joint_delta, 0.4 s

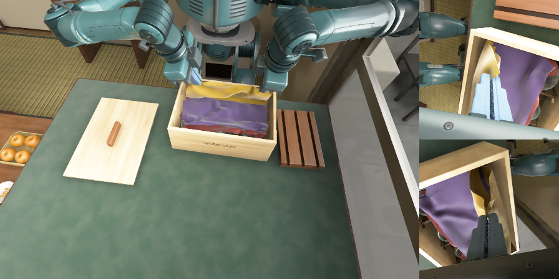R joints 86 27 -70 100 -69 95 -9, 382 -25 908, -28 31 -91, -95 3 30, 2. L joints 106 41 -93 103 -60 101 -27, 382 156 908, -30 -4 -95, 95 -2 -30, 2. Torso joints 236. Base. Camera 828 56 1342, -52 -5 -85, -12 99 2

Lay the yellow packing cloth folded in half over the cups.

R487490489454479500456498 L478479492452474495467498 B500500500
